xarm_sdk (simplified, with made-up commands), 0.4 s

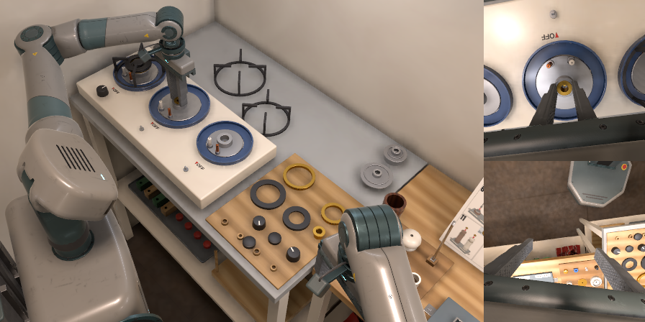R 432 -260 275, 0 0 -100, 0 100 0, 128. L 437 567 91, 0 0 -100, -27 96 0, 30. Base. Camera 108 -522 1135, 28 58 -77, 90 -44 0
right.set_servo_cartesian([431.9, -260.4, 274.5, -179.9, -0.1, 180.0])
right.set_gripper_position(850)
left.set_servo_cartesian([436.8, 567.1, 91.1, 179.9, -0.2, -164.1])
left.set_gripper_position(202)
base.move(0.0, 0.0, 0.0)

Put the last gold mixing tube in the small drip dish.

right.set_servo_cartesian([431.4, -260.7, 274.4, -180.0, -0.2, 180.0])
left.set_servo_cartesian([436.6, 567.6, 92.6, 180.0, -0.3, -164.1])
left.set_gripper_position(282)
base.move(-0.2, 0.1, 0.0)
